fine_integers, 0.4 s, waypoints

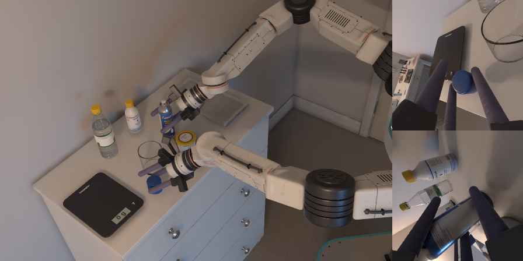R 829 -335 74, 84 13 -53, -38 -56 -74, 67. L 874 -74 78, 83 -12 -55, -40 -81 -42, 54. Camera 726 820 1116, -1 -72 -69, -99 9 -8
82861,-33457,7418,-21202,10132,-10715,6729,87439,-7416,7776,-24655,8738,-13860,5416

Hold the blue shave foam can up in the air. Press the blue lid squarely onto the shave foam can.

81213,-27589,13545,-21752,7745,-9662,5568,87113,-7922,19930,-24156,12918,-14728,4845
